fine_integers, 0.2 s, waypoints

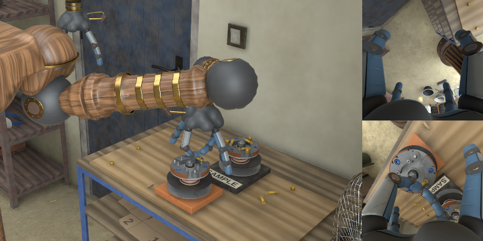R 502 -441 143, -5 1 -100, 95 -30 -5, 10, tips 0 -15 162, 125 0 173, 0 15 162, -125 0 173. L 664 187 313, 0 0 -100, 0 -100 0, 195, tips 0 110 179, 110 0 179, 0 -110 179, -110 0 179. Camera -689 -1043 900, 79 44 -43, 50 -87 2
50198,-44078,14336,-25020,-18293,507,982,0,-1489,16200,12491,38,17250,30,1452,16195,-12467,-15,17261,66439,18661,31264,-31388,-7,30,19540,0,10976,17883,10982,0,17879,-1,-10983,17879,-10984,-1,17878

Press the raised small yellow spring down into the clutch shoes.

51032,-44278,14224,-25022,-18293,510,1073,0,-1479,16194,14091,38,16150,29,1504,16241,-14067,-15,16161,66473,18642,31233,-31399,-6,29,19540,0,10978,17881,10984,0,17878,-1,-10986,17877,-10984,-1,17878
